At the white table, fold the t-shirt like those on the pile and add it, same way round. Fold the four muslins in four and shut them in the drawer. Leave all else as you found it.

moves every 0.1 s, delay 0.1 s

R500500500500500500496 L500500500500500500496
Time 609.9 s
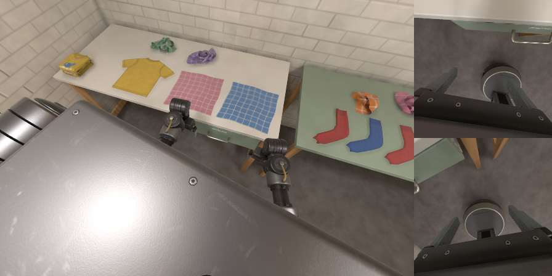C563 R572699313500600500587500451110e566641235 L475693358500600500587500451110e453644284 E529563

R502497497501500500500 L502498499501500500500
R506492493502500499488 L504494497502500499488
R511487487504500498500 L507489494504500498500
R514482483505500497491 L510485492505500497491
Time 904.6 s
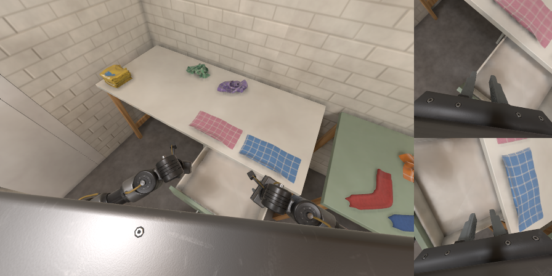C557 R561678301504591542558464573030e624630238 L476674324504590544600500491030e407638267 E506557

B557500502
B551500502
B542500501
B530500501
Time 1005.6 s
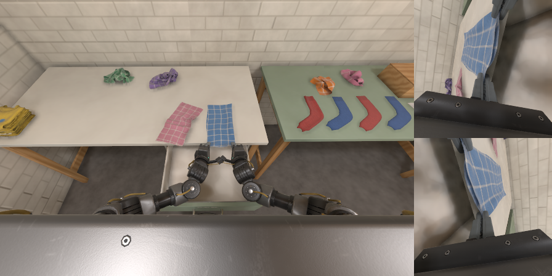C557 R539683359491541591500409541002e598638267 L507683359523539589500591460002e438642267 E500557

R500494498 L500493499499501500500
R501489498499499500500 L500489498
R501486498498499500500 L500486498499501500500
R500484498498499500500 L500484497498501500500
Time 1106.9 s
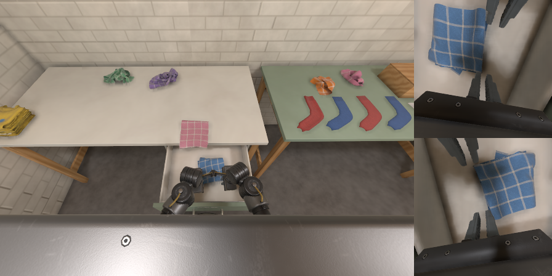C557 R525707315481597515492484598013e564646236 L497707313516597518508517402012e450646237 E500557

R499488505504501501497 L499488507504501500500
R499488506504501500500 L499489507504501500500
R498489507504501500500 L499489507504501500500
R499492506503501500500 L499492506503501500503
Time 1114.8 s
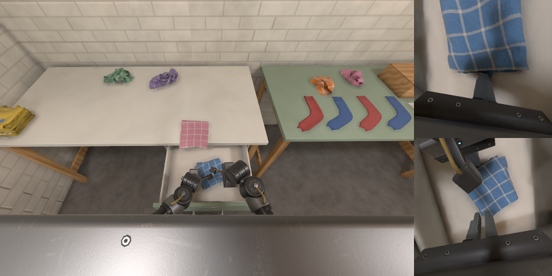C557 R525701319481596523494476597010e567646236 L490722325505592540500540408000e442646247 E500557

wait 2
L499505499
L499505500499499501500
L498505502
L498505505501500501500
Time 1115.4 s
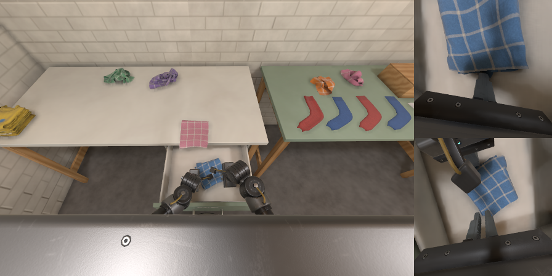C557 R525701319481596523494476597010e567646237 L490722325506592539500539408000e442646247 E500557

L497505508502500501500
L497505509503500501500
L497505509504500501500
L497505509504500500500
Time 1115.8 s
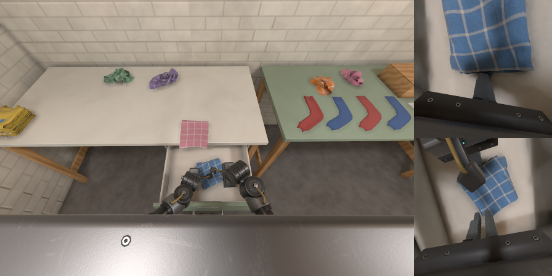C557 R525701319481596523494476597010e567646237 L489722327505591542500542409000e442646249 E500557

L497505509504500500500
L497505509504500501500
L497505509503500501500
L497505509503500500500
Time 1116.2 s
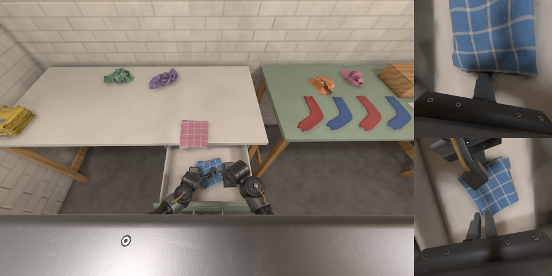C557 R525701319481596523494476597010e567646237 L489722330505588547500547412000e441646250 E500557

L497505509503500500500
L497505509503500501500
L497505509502500501500
L497505508502500501500
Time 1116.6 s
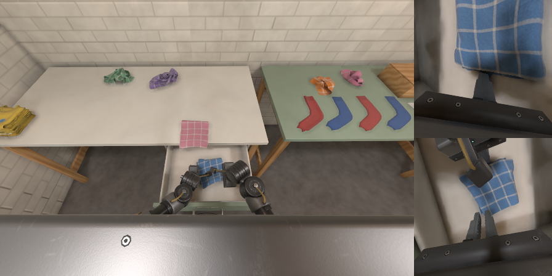C557 R525701319481596523494476597010e567646237 L488722334505586551500551414000e441645252 E500557

L497505506
L498505504501500500500
hold
hold
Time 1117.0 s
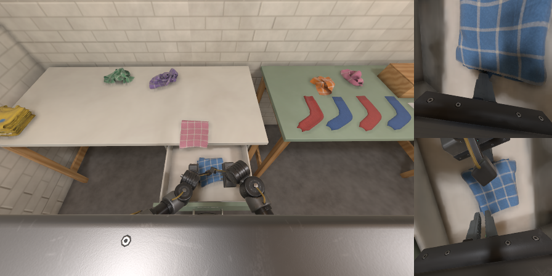C557 R525701319481596523494476597010e567646237 L488722336505585553500553415000e441645252 E500557

hold
R497501502500500501503
R493502504501500501500
R488504506502501502500
R487506507502501502494
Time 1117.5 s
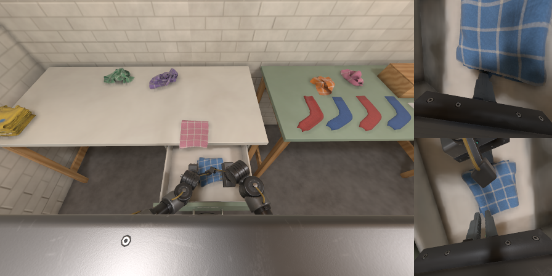C557 R523701320480595524495475597013e567646238 L488722336505584553500553415000e441645252 E500557

R486507506502501503500
R486508506502501503487
R487510505502502504500
R490510504503501504500
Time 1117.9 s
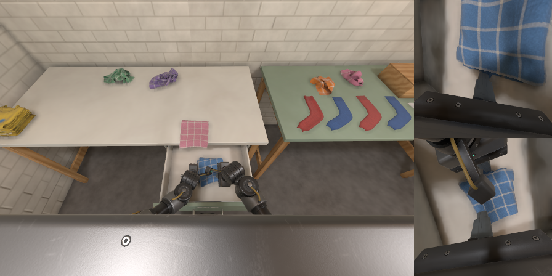C557 R518704322477594527497472596000e567646240 L488722336505584553500553415000e441645252 E500557

R492511502503501503500
R494512502502500503500
R495513502502499503500
R496514501503499503500
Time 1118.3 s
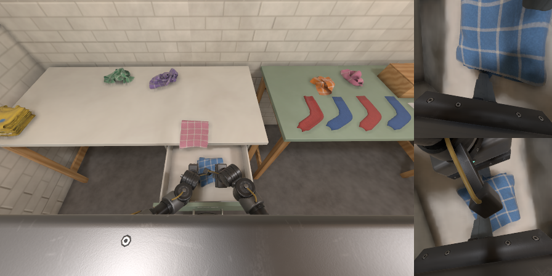C557 R514709323473591530500469595000e567646240 L488722336505584553500553415000e441645252 E500557

R497515500503499503500
R498514500502499503500
R499512500501499502500
R500509500501500502500
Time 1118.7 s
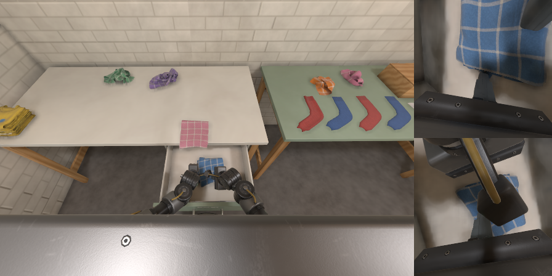C557 R513715323468589533500465594000e567646240 L488722336505584553500553415000e441645252 E500557

R500505500
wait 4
R500501501
hold
hold
hold
